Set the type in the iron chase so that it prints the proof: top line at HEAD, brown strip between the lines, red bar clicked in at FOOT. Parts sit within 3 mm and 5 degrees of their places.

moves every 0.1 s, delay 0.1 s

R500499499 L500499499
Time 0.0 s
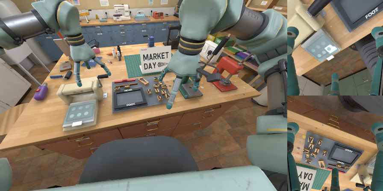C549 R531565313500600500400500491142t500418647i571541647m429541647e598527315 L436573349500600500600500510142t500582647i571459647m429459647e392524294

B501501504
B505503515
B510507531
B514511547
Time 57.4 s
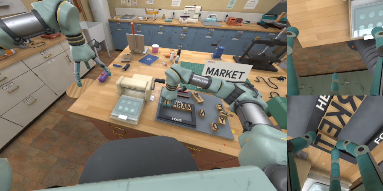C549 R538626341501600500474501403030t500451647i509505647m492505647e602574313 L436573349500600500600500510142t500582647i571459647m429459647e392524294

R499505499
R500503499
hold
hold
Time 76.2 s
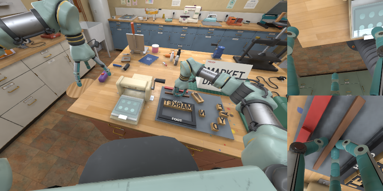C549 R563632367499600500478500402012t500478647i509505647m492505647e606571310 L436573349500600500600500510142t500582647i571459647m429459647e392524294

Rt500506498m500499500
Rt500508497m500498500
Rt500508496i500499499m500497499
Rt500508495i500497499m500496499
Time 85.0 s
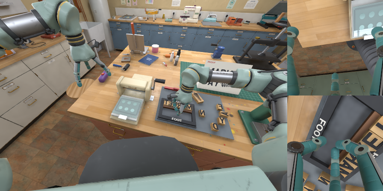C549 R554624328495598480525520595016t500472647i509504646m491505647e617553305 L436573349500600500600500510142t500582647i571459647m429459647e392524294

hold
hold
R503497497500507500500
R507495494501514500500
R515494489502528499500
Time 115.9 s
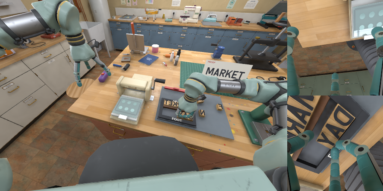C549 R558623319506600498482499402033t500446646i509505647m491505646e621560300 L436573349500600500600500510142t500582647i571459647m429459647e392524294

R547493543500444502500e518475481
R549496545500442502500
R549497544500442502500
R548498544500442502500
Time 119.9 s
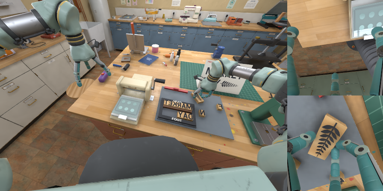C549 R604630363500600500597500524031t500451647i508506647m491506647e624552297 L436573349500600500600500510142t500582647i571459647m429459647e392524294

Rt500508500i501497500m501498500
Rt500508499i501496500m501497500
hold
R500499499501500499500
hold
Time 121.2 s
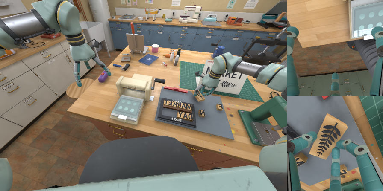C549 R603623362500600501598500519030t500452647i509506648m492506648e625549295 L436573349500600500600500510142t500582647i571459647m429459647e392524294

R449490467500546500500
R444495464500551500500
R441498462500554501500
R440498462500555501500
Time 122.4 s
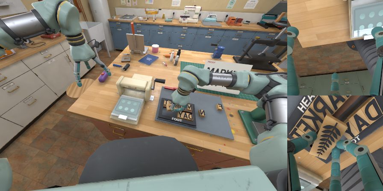C549 R547620326501600501496501400030t500452647i509506648m492506648e615556306 L436573349500600500600500510142t500582647i571459647m429459647e392524294

R482501487500518501500
R492500494
hold
R500499499
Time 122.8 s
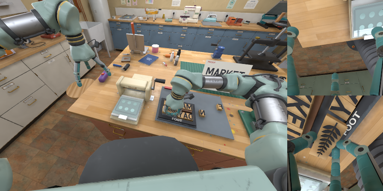C549 R540620322500600501475501403030t500452647i509506648m492506648e609561310 L436573349500600500600500510142t500582647i571459647m429459647e392524294

hold
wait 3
R501499499
hold
hold
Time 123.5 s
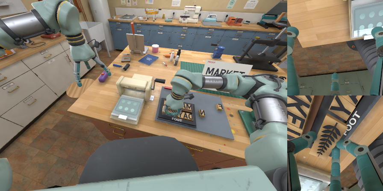C549 R540620322500600500474500403030t500452647i509506648m492506648e609561310 L436573349500600500600500510142t500582647i571459647m429459647e392524294

hold
R499501498500501500500
R499504498500502500500
R499506498
R500506499
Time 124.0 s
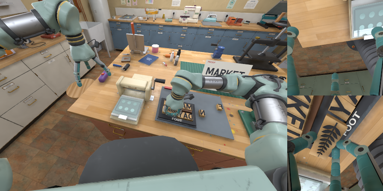C549 R540621322500600500474500403030t500452647i509506648m492506648e609561310 L436573349500600500600500510142t500582647i571459647m429459647e392524294

R502504499
R504503498
R504504498
R502505498
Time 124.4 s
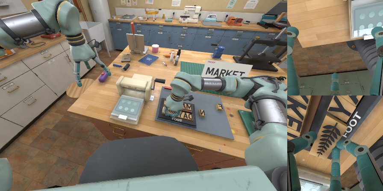C549 R540623322500600500473500404030t500452647i509506648m492506648e610563310 L436573349500600500600500510142t500582647i571459647m429459647e392524294

R500507499
R499507499
R499507499
R499505499
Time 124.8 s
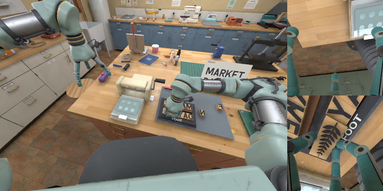C549 R541626322500600500473500404030t500452647i509506648m492506648e610564309 L436573349500600500600500510142t500582647i571459647m429459647e392524294

R500503499
hold
hold
Rt500491500i499499499m499498499
Rt500485499i498498497m499497497
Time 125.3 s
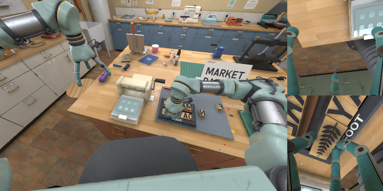C549 R541627322500600500473500404030t500452647i509506648m492506648e610565309 L436573349500600500600500510142t500582647i571459647m429459647e392524294

Rt500479498i498497497m497496498
Rt500491499i499499499m499499499
Rt500498500i501500501m500501501
Rt500503500i501501501
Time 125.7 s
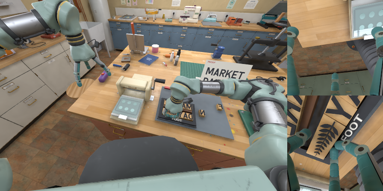C549 R541628321500600500473500404036t500441647i507504645m490503645e610565309 L436573349500600500600500510142t500582647i571459647m429459647e392524294

Rt500507500i501501501
Rt500510500
Rt500505500
Rt500499500
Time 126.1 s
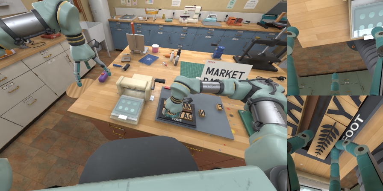C549 R541628322500600500473500404033t500445647i508504646m491505646e610565309 L436573349500600500600500510142t500582647i571459647m429459647e392524294

Rt500495500m501500500
Rt500492500
Rt500496500
Rt500501500
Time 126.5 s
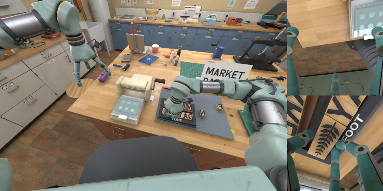C549 R541627322500600500473500404034t500445647i509505646m491505647e610565309 L436573349500600500600500510142t500582647i571459647m429459647e392524294

R499495499
R499489498t500503500
R501483503500497500500
R506481513500492500500
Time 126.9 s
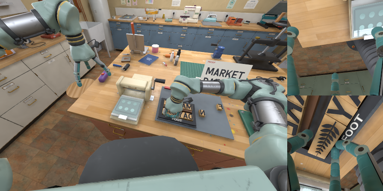C549 R541626322500600500473500404034t500445647i509505646m492505647e610565309 L436573349500600500600500510142t500582647i571459647m429459647e392524294

R513482530500484500500
R520486548500475500500
R526491562500468500500
R529495569500464500500
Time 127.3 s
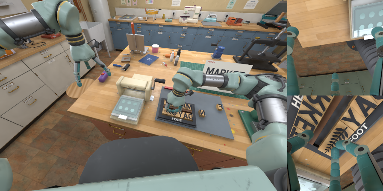C549 R543621328500600500484500401033t500445647i509505646m492505647e611559309 L436573349500600500600500510142t500582647i571459647m429459647e392524294

R530498572500462500500
R530500572500461500500
R529503571501462500500
R529505569501463500500
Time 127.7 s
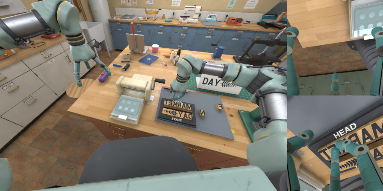C549 R552620351500600499524499403033t500445647i509505646m492505647e609554311 L436573349500600500600500510142t500582647i571459647m429459647e392524294

R525506560501467500500
R519506546501475500500
R511504528501484499500
R505502513502492499500
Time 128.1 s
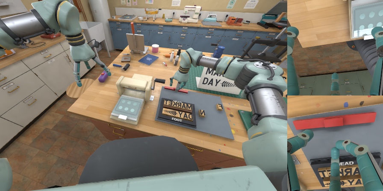C549 R562622373500600499561499420033t500445647i509505646m492505646e600552316 L436573349500600500600500510142t500582647i571459647m429459647e392524294

hold
R501499499501499500500
R500499498
hold
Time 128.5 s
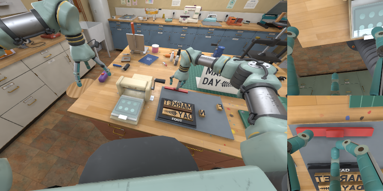C549 R564623379501600500568500427033t500445647i509505646m492505646e598553318 L436573348500600500600500510142t500582647i571459647m429459647e392524294

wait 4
R499498498
hold
hold
hold
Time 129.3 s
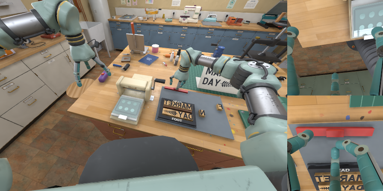C549 R563623379500600500568500427033t500445647i509505646m492505646e598553318 L436573349500600500600500510142t500582647i571459647m429459647e392524294

Rt500517500i508505500m511493492
hold
Ri508505499m510494492
Ri509505499m507496493
Ri510506500m505498494
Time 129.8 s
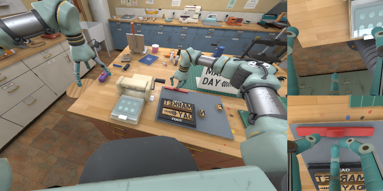C549 R563623379500600500568500427023t500461647i515509646m502499639e598553318 L436573349500600500600500510142t500582647i571459647m429459647e392524294

Ri511507501m504498494
Ri512507501
hold
hold
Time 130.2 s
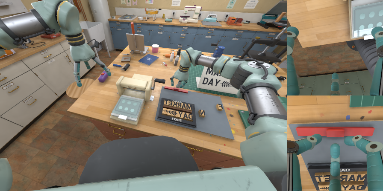C549 R563623379500600500568500427035t500462647i527516646m507496632e598553318 L436573349500600500600500510142t500582647i571459647m429459647e392524294

hold
hold
R500503499i501500500
R500507499
R500512499
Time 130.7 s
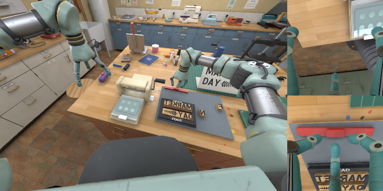C549 R563624379500600500568500427040t500462647i532519647m507496632e598553318 L436573349500600500600500510142t500582647i571459647m429459647e392524294

R500513499
R500511499
R500508499
R500504499
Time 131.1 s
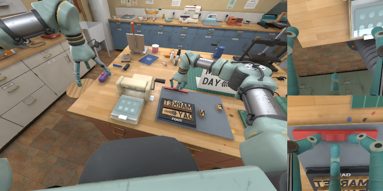C549 R563628379500600500568500427040t500462647i532519647m507496632e598555318 L436573349500600500600500510142t500582647i571459647m429459647e392524294

hold
hold
hold
Rt500510500i492496500
hold
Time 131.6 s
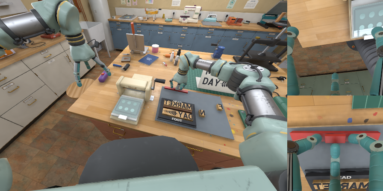C549 R564629379500600500568500427040t500462647i533519647m507496632e597556318 L436573349500600500600500510142t500582647i571459647m429459647e392524294

Ri493496500
hold
R500498498t500504499i495496500
Rt500506498i493495499
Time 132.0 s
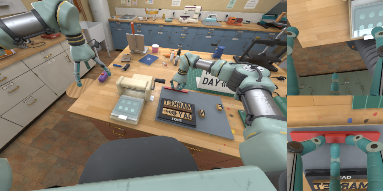C549 R564629379500600500568500427030t500470647i527516647m507496632e597556318 L436573349500600500600500510142t500582647i571459647m429459647e392524294

Rt500507497i491494498
Rt500508497i490493497
Rt500509496i490491495
Rt500509496i490490494
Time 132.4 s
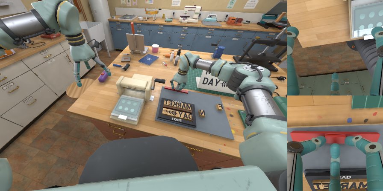C549 R564629379500600500569500427028t500471647i525516648m507496632e598556318 L436573349500600500600500510142t500582647i571459647m429459647e392524294

hold
hold
hold
R500496499
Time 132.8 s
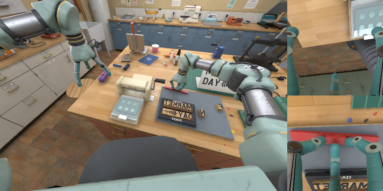C549 R564629379500600500569500427027t500471646i523517646m507496632e598556318 L436573349500600500600500510142t500582647i571459647m429459647e392524294

R500493499
R500489499
R500486498
R500488498
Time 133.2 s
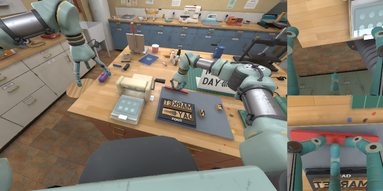C549 R564628379500600500568500427027t500471646i523517646m507496632e598555318 L436573349500600500600500510142t500582647i571459647m429459647e392524294

hold
hold
hold
R499491497
R498483493
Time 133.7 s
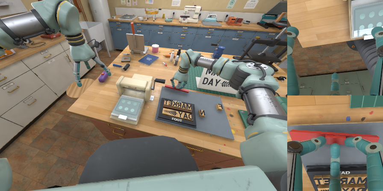C549 R564626379500600500568500427027t500471646i523517646m507496632e598554318 L436573349500600500600500510142t500582647i571459647m429459647e392524294

R496477480501499500500
R493477464501498500500
R489482444501497500500
R486486430500497500500
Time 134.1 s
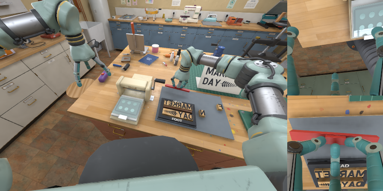C549 R563621375500600500569500427027t500471646i523517646m507496632e602550315 L436573348500600500600500510142t500582647i571459647m429459647e392524294

R485492421500497500500
R484496417500497500500
R483499417500496500500
R483502417500496500500
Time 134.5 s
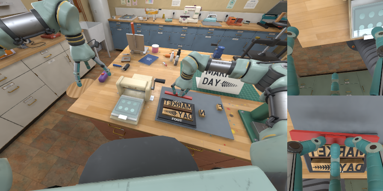C549 R558617350501600502572501430027t500471646i523517646m507496632e614549307 L436573349500600500600500510142t500582647i571459647m429459647e392524294

R483504419500496500500
R485506424499497499500
R488506439499497500500
R491505456499498500500
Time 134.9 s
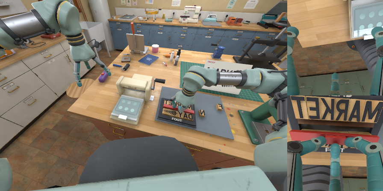C549 R553618323501600503575501434027t500471646i523517646m507496632e619551303 L436573349500600500600500510142t500582647i571459647m429459647e392524294

R495503475
hold
hold
hold
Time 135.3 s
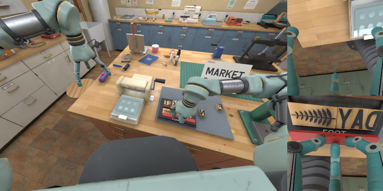C549 R551620312501600502576501435027t500471646i523517646m507496632e619553303 L436573349500600500600500510142t500582647i571459647m429459647e392524294

R500503499501500500500
R500508499502500501500
R501510500
R502509502
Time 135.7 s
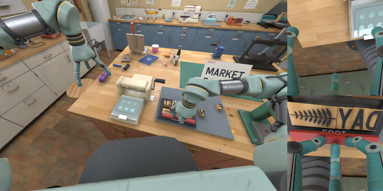C549 R551621312501600503576501435027t500471646i523517646m507496632e619554302 L436573349500600500600500510142t500582647i571459647m429459647e392524294

R503504507
R504501510
R504499511
R503498510
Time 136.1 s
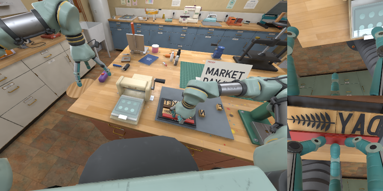C549 R551624314500600503576502435027t500471646i523517646m507496632e620555302 L436573349500600500600500510142t500582647i571459647m429459647e392524294

R502498508
R501498506
R499500503500500498500
R498501500500500496500
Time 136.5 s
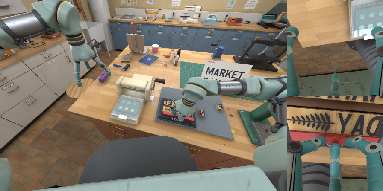C549 R552624317500600503576502435027t500471646i523517646m507496632e621555301 L436573349500600500600500510142t500582647i571459647m429459647e392524294

R497502499499500494500
R497501499499500494500
R496500500
R496500499
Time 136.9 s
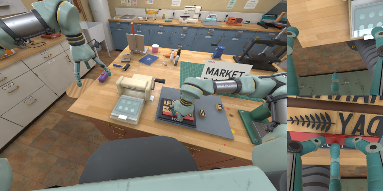C549 R552625318505600502576498435027t500471646i523517646m507496632e617555305 L436573349500600500600500510142t500582647i571459647m429459647e392524294

R498501499500500501500
R500502498501500503500
R502503498501500505500
R503503498502500506500
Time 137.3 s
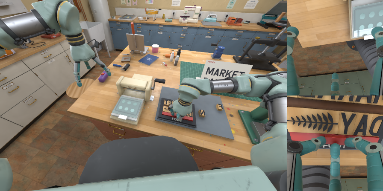C549 R551625318506600502576497435027t500471646i523517646m507496632e616555305 L436573349500600500600500510142t500582647i571459647m429459647e392524294

R502502498
R502502498
Rt500501501i503497501
Rt500502502i505495502
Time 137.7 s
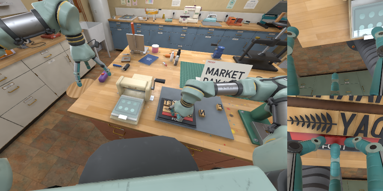C549 R552627318500600504576502435027t500471646i522516646m507496632e619557302 L436573349500600500600500510142t500582647i571459647m429459647e392524294

Rt500504502i507493502
Rt500507500i506491501
R500499500t500508498i503491500
Rt500510495i501491498
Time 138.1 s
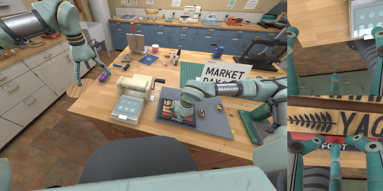C549 R552627318500600504576502435030t500470649i527515648m507496632e620557302 L436573349500600500600500510142t500582647i571459647m429459647e392524294

R500501500
R501502500
R501504500
R501505500t500502499i496499499
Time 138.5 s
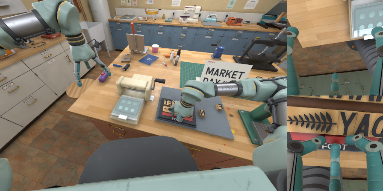C549 R552627318500600504576502435029t500471647i527515647m507496632e620557302 L436573349500600500600500510142t500582647i571459647m429459647e392524294

R501507500t500503499i494499499
R501508500t500504499i493498499
R501509499i492496499
R501510498t500505499i492494499
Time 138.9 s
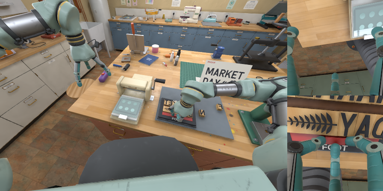C549 R552628318501600505576503435029t500471646i525516646m507496632e620557303 L436573349500600500600500510142t500582647i571459647m429459647e392524295

R501510498t500505499i492491499
R501511498t500506499i492489500
Ri494488500
Rt500507499i495487500
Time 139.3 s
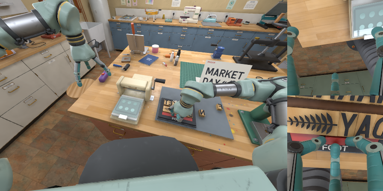C549 R552628319501600506576503435028t500471647i525516647m507496632e620557303 L436573349500600500600500510142t500582647i571459647m429459647e392524295

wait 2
R502506499
R502501499
R501499499
R501497499
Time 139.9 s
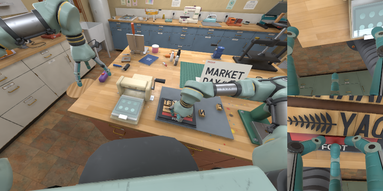C549 R552628318501600505576502435028t500470648i524515648m507496632e619557303 L436574349500600500600500510142t500582647i571459647m429459647e392524295

R500497499t500502499i500499498
R500497499t500504497i502500497
Rt500506496i505501497
Rt500508495i503499497
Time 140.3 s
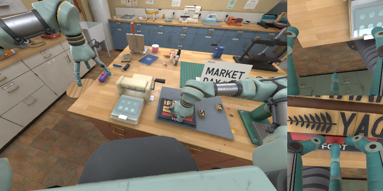C549 R552627318501600504576502435030t500470647i526516647m507496632e619557302 L436573349500600500600500510142t500582647i571459647m429459647e392524294

Rt500508496i501498498
Rt500506498i498496499
Rt500502502i495496501
Rt500500504i493495502
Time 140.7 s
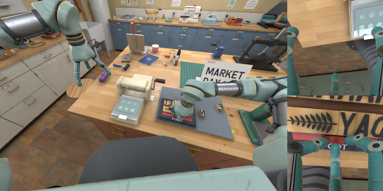C549 R552627318500600504576502435025t500476644i526514644m507496632e620557302 L436573349500600500600500510142t500582647i571459647m429459647e392524294

Rt500496506i492497502
Rt500493505i491498502
R500500499500500500500t500491503
Rt500489501i492500498
